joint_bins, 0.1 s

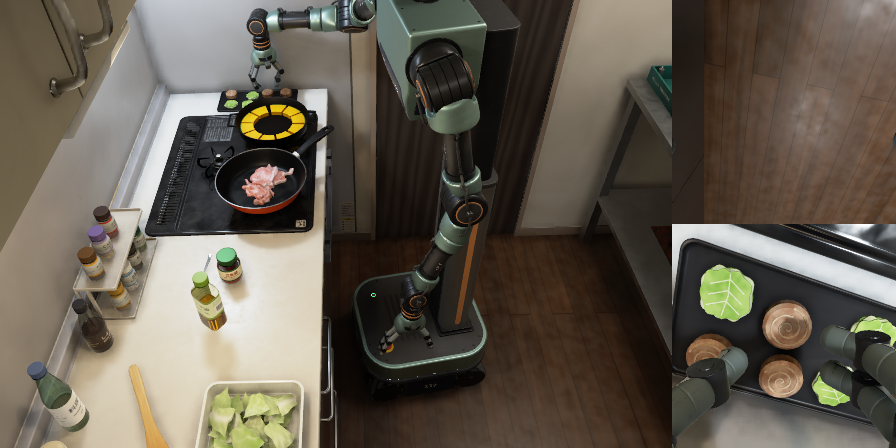R joints 9 52 70 51 -87 -27, 428 -601 936, 0 0 -100, 98 19 0, 42, tips 0 -30 146, 12 29 147, -12 29 147. L joints -17 6 43 -1 -20 1, 140 315 555, 10 9 -99, -99 4 -9, 126, tips 0 75 145, 12 -74 147, -12 -74 147. Torso joints 847. Base. Camera 434 1231 2063, -8 -69 -72, -99 16 -5

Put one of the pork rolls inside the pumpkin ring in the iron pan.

128 128 128 128 128 128 86 128 128 128 128 128 128 128 128 128 128 128 128 128 128 128 255 128 128 128 128 128 128 128 128 128 128 128 128 128
